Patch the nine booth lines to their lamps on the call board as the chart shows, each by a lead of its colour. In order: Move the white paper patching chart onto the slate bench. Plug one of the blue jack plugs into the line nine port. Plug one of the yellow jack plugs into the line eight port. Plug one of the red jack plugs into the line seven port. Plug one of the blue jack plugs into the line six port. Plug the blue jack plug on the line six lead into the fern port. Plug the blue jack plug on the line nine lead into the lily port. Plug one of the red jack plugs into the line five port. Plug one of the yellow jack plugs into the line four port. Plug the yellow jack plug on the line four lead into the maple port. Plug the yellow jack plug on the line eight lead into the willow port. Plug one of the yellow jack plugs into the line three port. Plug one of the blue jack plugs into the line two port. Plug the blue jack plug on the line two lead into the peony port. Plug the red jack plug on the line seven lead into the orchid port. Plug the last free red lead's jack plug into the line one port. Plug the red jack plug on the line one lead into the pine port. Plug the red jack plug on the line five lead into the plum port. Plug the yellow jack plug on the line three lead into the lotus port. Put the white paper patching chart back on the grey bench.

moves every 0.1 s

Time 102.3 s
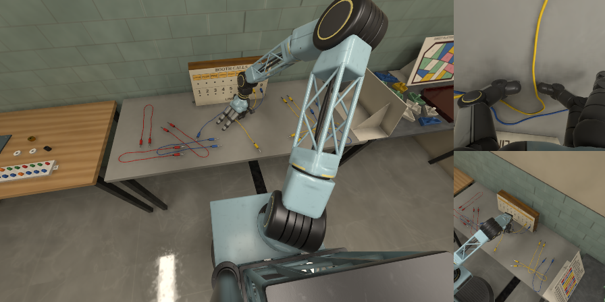C558 R513693428484598495422484440028t500473658i530624657m500524660r470622660e570545363

hold
R500501499t500498503r500504496
R498493498499501501500
R494484496500504500500
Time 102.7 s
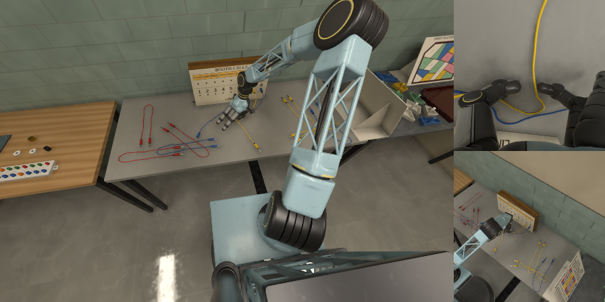C558 R512692428483598494422483440029t500472660i530624657m500524660r470622660e570545362

R483477491501513499500t500501500
R471476484501521499500t500502498
R464483480501525498500t500503497
R463490479501526498500
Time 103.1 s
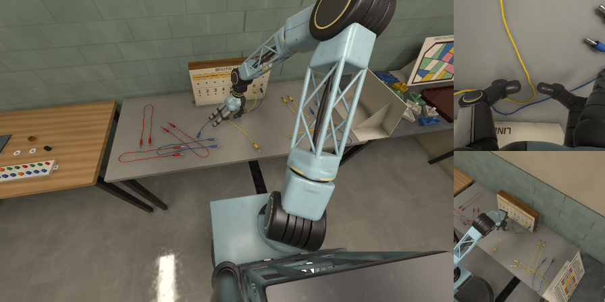C558 R502683423484599500409485462028t500473659i530625657m500524660r470622660e559534355

R462494479500526497500
R463495478500525497500
R463496479500524498500e461487485
R464496479501523498500e470491488
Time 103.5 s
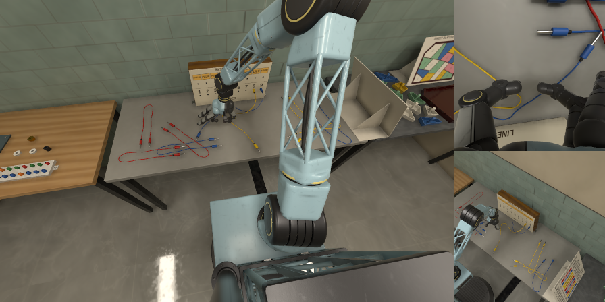C558 R487681414488599506401488498027t500474658i530625657m500524660r470622660e540527348

R464497479500523498500e474495491
R463498479500523498500e474497493
R463499479499524498500e474499495
R463500479499524498500e473500496
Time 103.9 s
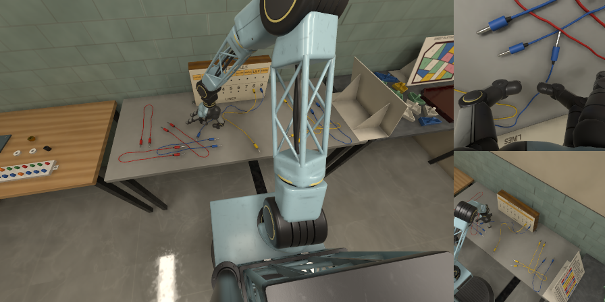C558 R472680406494599509406491532027t500474658i530625657m500524660r470622660e529525345

R463500479499524498500e468500493
R462501479500524498500e463500490
R461500478499526498500e460501487
R460500477499527498500e460502486
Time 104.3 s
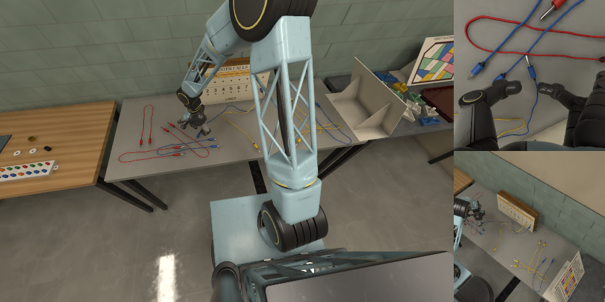C558 R456681397499600509423494563027t500474658i530625657m500524660r470622660e514526341

R458499476499528498500
R454498474499531498500
R451496472498533498500
R454499474498531499500
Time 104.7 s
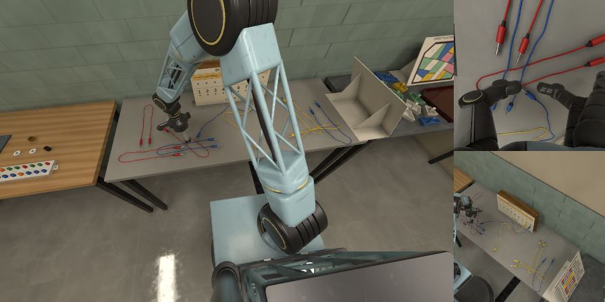C558 R437680386505600505458498591027t500474658i530625657m500524660r470622660e497528335

R461503477498526499500
R474509485498518500500
R486511492499510500500
R496510497
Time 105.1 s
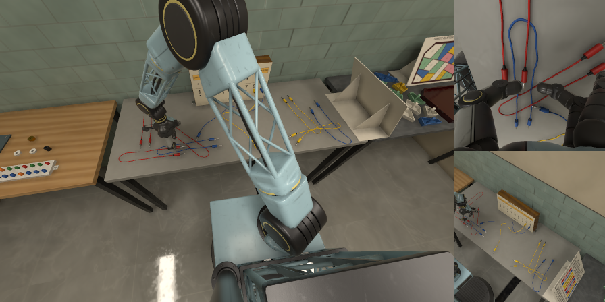C558 R425683379507600501485500599027t500474658i530625657m500524660r470622660e487532333

R499505499
hold
hold
hold
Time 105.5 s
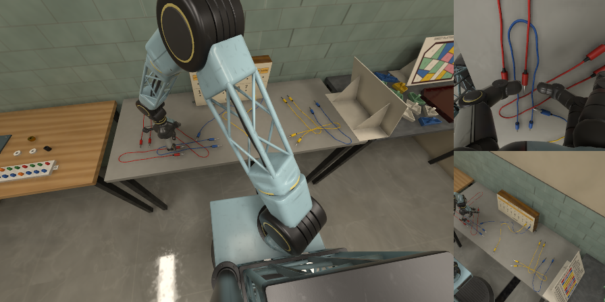C558 R425684379507600501486500599027t500474658i530625657m500524660r470622660e486533333

R500504499500501500500
R500510499500503500500
R500515499
R500517500500502501500
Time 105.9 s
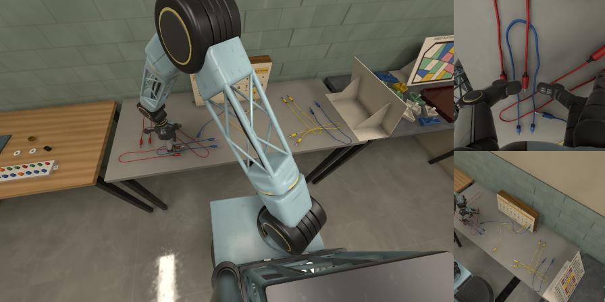C558 R424688379507600501488500599027t500474658i530625657m500524660r470622660e485534334

R501515502
R500510505
R500507504
R500505502
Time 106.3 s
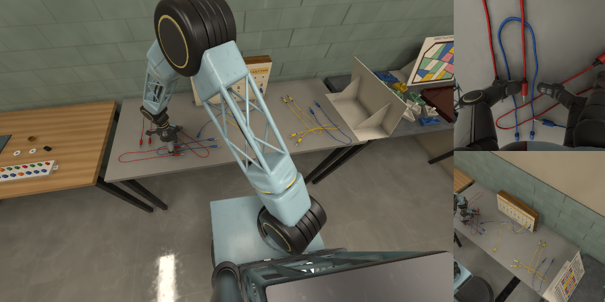C558 R424693380506600500489500599027t500474658i530625657m500524660r470622660e483537336

R500503501
R500502501
hold
R500501500
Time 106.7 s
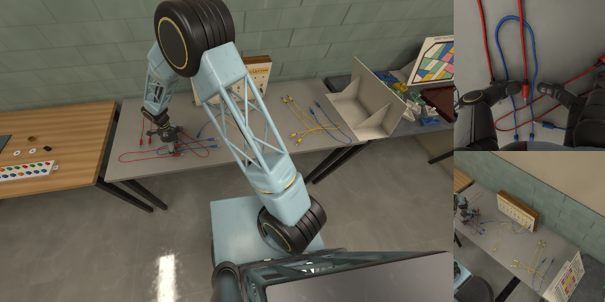C558 R424694380506600500489500599027t500474658i530625657m500524660r470622660e482538337

hold
hold
R499500500t500503500m500496500r500503497
R497500500t500504500m500495500
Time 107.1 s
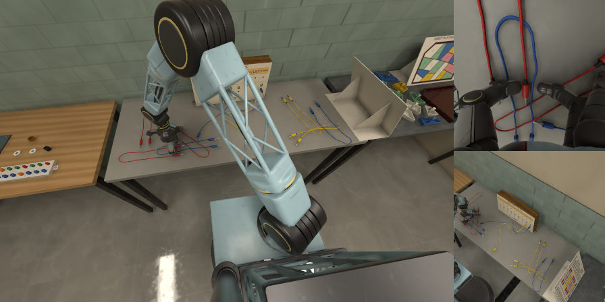C558 R424694380506600501489500599026t500474658i530625657m500523660r470622660e482538337

R497503500m500495500
R499505500t500504500m500495500
Rm500495500
hold
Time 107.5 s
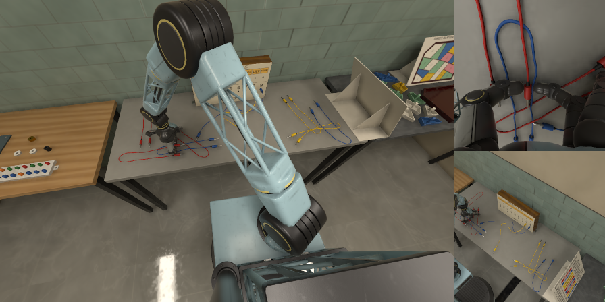C558 R423694380506600501489500599015t500478657i530625657m500517659r470621660e481539337

R501504500t500503501m500496501
Rt500498501m500496501
Rm500496501
Rm500495500
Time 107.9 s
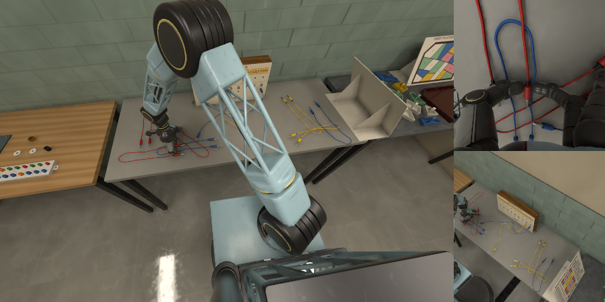C558 R423694381506600501489500599013t500478657i530625657m500515660r470621660e482539337

R501505499
Rm500495501
R501502498
R501499498t500501501m500500501
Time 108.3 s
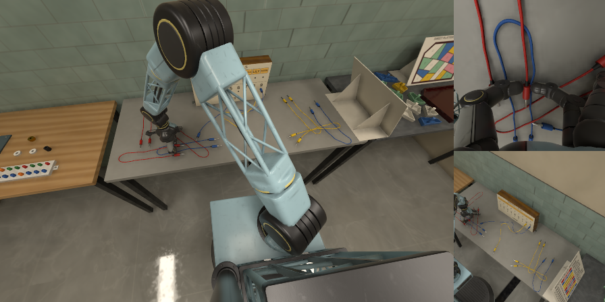C558 R423694381506600501489500599012t500477658i530625657m500512660r470621660e482538337

R501495498t500507498i500497503m500493496r500502498
R501491499t500513495i500493506m500485491r500498501
R500486500t500515492i500493506m500479486r500495504
R500483500i500492506r500493505
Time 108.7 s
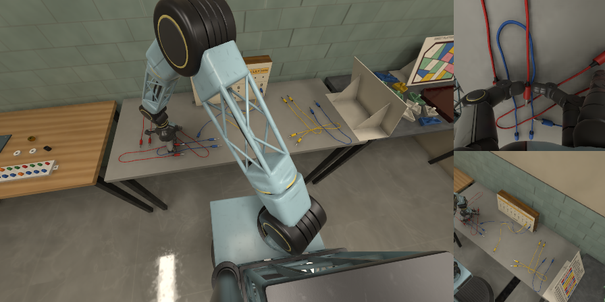C558 R424691380506600501489500599008t500481657i530620662m500513661r470616665e483536335

R500482501t500512494i500492506m500479486r500495504
R500484501i500492506r500497502
R500490500i500492505r500499500
Ri500492505m500478486
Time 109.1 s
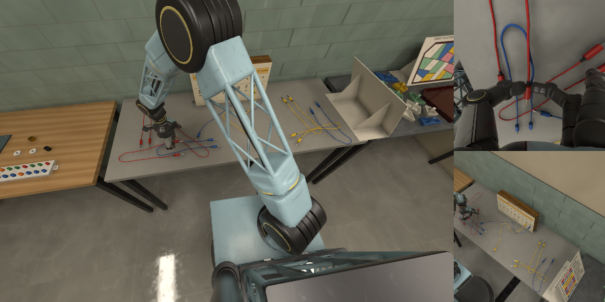C558 R423684380506600501489500599007t500482656i530611668m500512661r470607671e485533333

Rt500512494i500492505r500501499
R501500500i500492505
Ri500493504
hold
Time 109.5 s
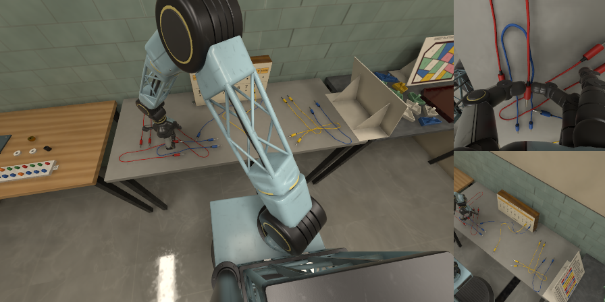C558 R424684380506600501489500599007t500482656i530601674m500512661r470603673e486533333

hold
Ri500498501
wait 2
R503490502500499500500
R506480505500497500500
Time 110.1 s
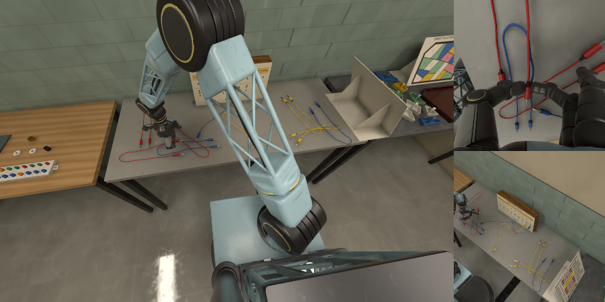C558 R424682381506600501488500599007t500482656i530598675m500512661r470603673e486533333

R516469512498492499500
R526463520497486499500
R536461529496481499500
R543462532496479499500e541488510
